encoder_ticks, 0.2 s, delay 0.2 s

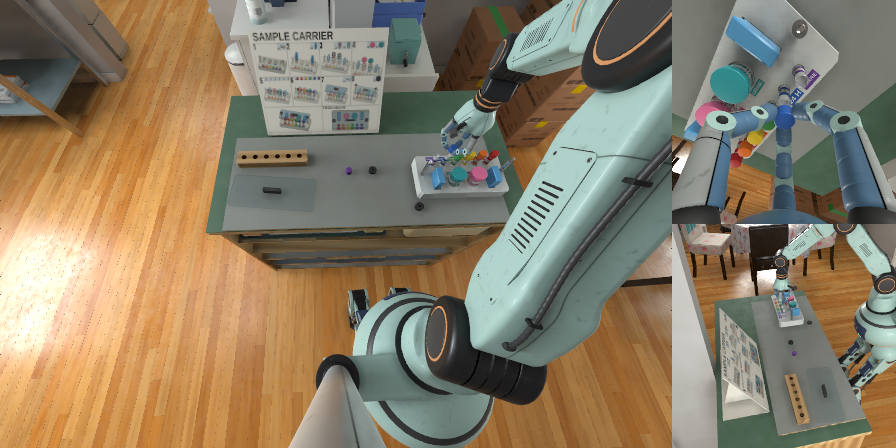R joints 19 26 97 3 49 -27, 471 -167 951, 0 0 -100, 99 10 -1, 18, tips 0 -17 146, 15 9 146, -14 8 147. Torso joints 270. Base. Camera 29 207 1493, 36 -2 -93, -4 -100 0
2265,2349,3154,2085,2603,1741,18,0,-17,146,15,9,146,-14,8,147,270,0,0,2048

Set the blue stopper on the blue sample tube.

2265,2359,3157,2085,2590,1741,3,0,-12,144,10,6,144,-9,5,144,270,0,0,2048
